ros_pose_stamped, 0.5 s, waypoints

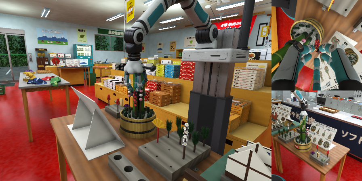R 636 -29 1037, -17 -17 -97, 87 -49 -7, 29, tips 0 -23 146, 21 -7 147, 14 18 146, -14 18 146, -22 -7 146. Base. Camera 1084 579 1190, -58 -78 -22, -80 59 2
pose: {position: {x: 0.6355, y: -0.0288, z: 1.0368}, orientation: {x: 0.854, y: 0.507, z: -0.118, w: 0.030}}
gripper: {position: 0.0294}
thumb: {thumb_x: 0.0000, thumb_y: -0.0226, thumb_z: 0.1461}
index: {index_x: 0.0214, index_y: -0.0070, index_z: 0.1466}
middle: {middle_x: 0.0135, middle_y: 0.0182, middle_z: 0.1460}
ring: {ring_x: -0.0137, ring_y: 0.0183, ring_z: 0.1464}
little: {little_x: -0.0219, little_y: -0.0072, little_z: 0.1462}
base: {forward: 0.0000, left: 0.0000, turn_left: 0.000}

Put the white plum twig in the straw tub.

pose: {position: {x: 0.6333, y: 0.0460, z: 1.0567}, orientation: {x: 0.863, y: 0.496, z: -0.093, w: 0.023}}
gripper: {position: 0.0311}
thumb: {thumb_x: 0.0000, thumb_y: -0.0236, thumb_z: 0.1461}
index: {index_x: 0.0227, index_y: -0.0075, index_z: 0.1466}
middle: {middle_x: 0.0141, middle_y: 0.0193, middle_z: 0.1460}
ring: {ring_x: -0.0141, ring_y: 0.0193, ring_z: 0.1463}
little: {little_x: -0.0221, little_y: -0.0074, little_z: 0.1462}
base: {forward: 0.0000, left: -0.0002, turn_left: 0.000}
